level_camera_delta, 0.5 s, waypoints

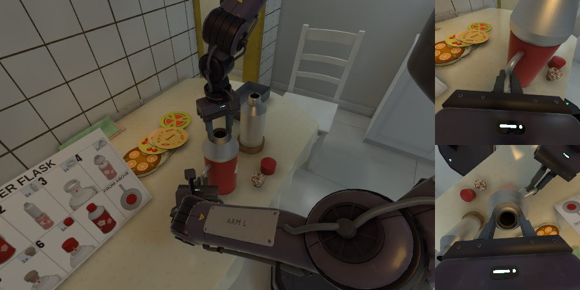R -11 429 498, 0 100 0, -88 0 -47, 50. L -70 562 419, 6 47 88, 100 0 -6, 11. Base. Camera 689, -3 70 72, 100 4 0

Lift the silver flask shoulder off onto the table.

R501501499500500499525 L500499500500500500489 B500500500
